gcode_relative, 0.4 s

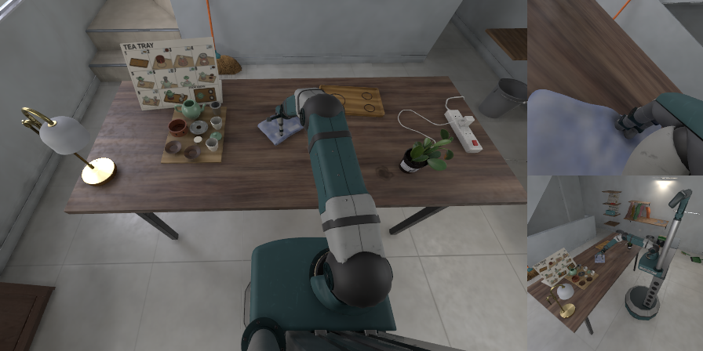R 771 96 25, -2 0 -100, 99 11 -2, 96, tips 16 -12 123, 22 106 124, 5 107 125. Base. Head 0 60. Camera 6 173 848, 50 0 -87, 0 -100 0

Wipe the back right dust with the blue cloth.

G91 G1 X-6.1 Y-95.3 Z-0.7 A-0.1 B0.1 C-7.9 S96.0
M100 (index) -0.7 0.0 1.0
M100 (middle) 0.0 -1.4 0.4
